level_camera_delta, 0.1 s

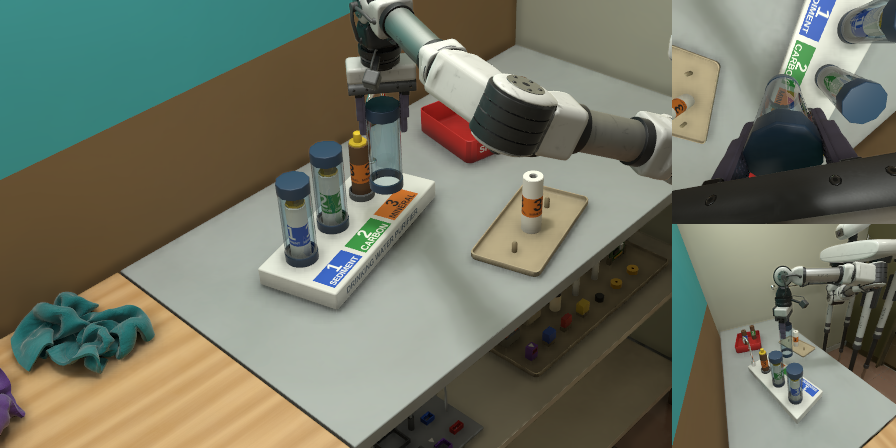R 10 847 1434, -2 100 1, -100 -1 -4, 58. Base. Camera 1949, -5 59 81, 100 8 0

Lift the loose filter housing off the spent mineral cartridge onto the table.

R516537463500502499490 B500500500
